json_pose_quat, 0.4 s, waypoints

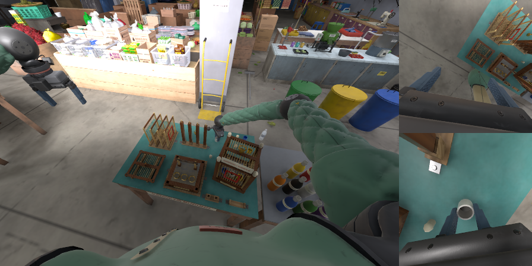R 842 -248 774, -1 0 -100, 97 22 -1, 35. L 676 492 1339, 0 0 -100, 0 -100 0, 110. Base. Head -7 49. Camera 144 -5 1681, 65 -8 -76, -12 -99 0
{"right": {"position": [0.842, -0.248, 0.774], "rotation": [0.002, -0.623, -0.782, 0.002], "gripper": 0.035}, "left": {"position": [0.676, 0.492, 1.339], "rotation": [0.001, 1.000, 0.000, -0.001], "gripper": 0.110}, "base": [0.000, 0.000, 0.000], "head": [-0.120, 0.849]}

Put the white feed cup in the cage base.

{"right": {"position": [0.832, -0.238, 0.911], "rotation": [0.003, -0.631, -0.776, 0.002], "gripper": 0.025}, "left": {"position": [0.675, 0.491, 1.339], "rotation": [0.000, 1.000, 0.000, -0.001]}, "head": [-0.117, 0.849]}
